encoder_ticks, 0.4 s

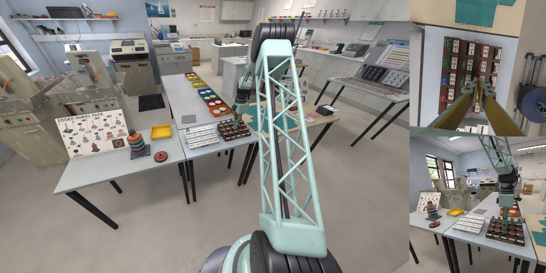R joints 25 54 80 0 45 65, 866 -386 82, 0 0 -100, -100 0 0, 2. Torso joints 148. Camera 60 182 787, 72 -25 -65, -33 -94 0
2330,2666,2961,2048,2564,2792,2,148

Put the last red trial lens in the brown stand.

2330,2665,2961,2048,2566,2792,18,148
